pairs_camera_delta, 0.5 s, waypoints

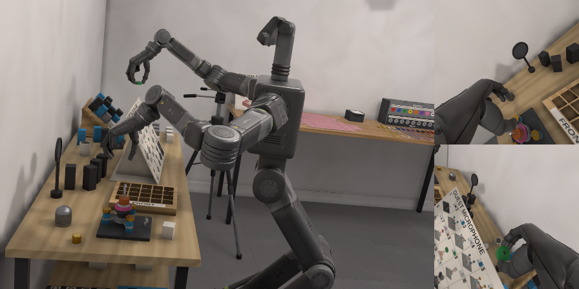R -347 -280 2027, -14 95 27, -82 4 -57, 29, tips 15 22 124, 24 67 125, 6 66 125, -10 42 57, -22 42 52. L -302 34 1448, -14 95 27, 99 12 9, 45, tips 15 -17 124, 24 -76 125, 6 -77 125, -10 -40 66, -21 -39 59. Base. Camera 690, 14 -95 -27

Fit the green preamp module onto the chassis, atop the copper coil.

R: position x=-21 y=+33 z=-186 rotation rx=+1.1 ry=-9.6 rz=-2.9 grip=-15 thumb thumb_x=+1 thumb_y=+7 thumb_z=-1 index index_x=-1 index_y=-2 index_z=+0 middle middle_x=+0 middle_y=-3 middle_z=-1 ring ring_x=+0 ring_y=+0 ring_z=+0 little little_x=+0 little_y=+0 little_z=+0 | L: position x=+0 y=+1 z=-1 grip=+1 thumb thumb_x=+0 thumb_y=+0 thumb_z=+0 index index_x=+0 index_y=+0 index_z=+0 middle middle_x=+0 middle_y=-1 middle_z=+0 ring ring_x=+0 ring_y=+0 ring_z=-1 little little_x=+1 little_y=+0 little_z=+0 | base forward=+0 left=+0 turn_left=+0.0
